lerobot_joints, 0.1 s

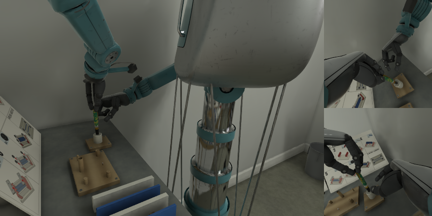R joints 3 11 -31 70 107 -19 -31, 396 -10 881, 5 89 -46, 100 -6 0, 9, tips 15 30 124, 15 64 125, 7 43 74. L joints 69 29 -115 101 14 -36 67, 398 37 941, 9 -2 -100, -65 76 -7, 3, tips 15 -35 124, 24 -53 125, 7 -54 125. Torso joints 494. Base. Camera 136 626 1157, 7 -94 -33, -100 -9 3
{"right_j1.pos": 3.0, "right_j2.pos": 11.3, "right_j3.pos": -30.8, "right_j4.pos": 69.7, "right_j5.pos": 107.3, "right_j6.pos": -18.8, "right_j7.pos": -30.9, "right_grip.pos": 10, "right_thumb_x.pos": 15.4, "right_thumb_y.pos": 29.6, "right_thumb_z.pos": 124.1, "right_index_x.pos": 15.4, "right_index_y.pos": 64.1, "right_index_z.pos": 125.2, "right_middle_x.pos": 6.6, "right_middle_y.pos": 43.4, "right_middle_z.pos": 73.6, "left_j1.pos": 68.7, "left_j2.pos": 28.8, "left_j3.pos": -115.2, "left_j4.pos": 101.4, "left_j5.pos": 13.8, "left_j6.pos": -36.2, "left_j7.pos": 66.8, "left_grip.pos": 3, "left_thumb_x.pos": 15.4, "left_thumb_y.pos": -35.3, "left_thumb_z.pos": 124.0, "left_index_x.pos": 23.7, "left_index_y.pos": -53.0, "left_index_z.pos": 125.2, "left_middle_x.pos": 6.7, "left_middle_y.pos": -54.1, "left_middle_z.pos": 125.3, "t1.pos": 493.9, "forward.pos": 0.0, "left.pos": 0.0, "turn_left.pos": 0.0}

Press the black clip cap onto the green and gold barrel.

{"right_j1.pos": 3.0, "right_j2.pos": 11.4, "right_j3.pos": -30.9, "right_j4.pos": 69.8, "right_j5.pos": 107.3, "right_j6.pos": -18.8, "right_j7.pos": -30.8, "right_grip.pos": 9, "right_thumb_x.pos": 15.7, "right_thumb_y.pos": 30.1, "right_thumb_z.pos": 124.2, "right_index_x.pos": 15.2, "right_index_y.pos": 63.8, "right_index_z.pos": 125.1, "right_middle_x.pos": 6.6, "right_middle_y.pos": 43.5, "right_middle_z.pos": 73.8, "left_j1.pos": 68.7, "left_j2.pos": 28.9, "left_j3.pos": -115.3, "left_j4.pos": 101.5, "left_j5.pos": 14.1, "left_j6.pos": -36.3, "left_j7.pos": 66.6, "left_grip.pos": 6, "left_thumb_x.pos": 15.4, "left_thumb_y.pos": -34.4, "left_thumb_z.pos": 123.9, "left_index_x.pos": 23.6, "left_index_y.pos": -55.6, "left_index_z.pos": 125.1, "left_middle_x.pos": 6.7, "left_middle_y.pos": -56.6, "left_middle_z.pos": 125.2, "t1.pos": 493.7, "forward.pos": -0.1, "left.pos": 0.0, "turn_left.pos": 0.0}
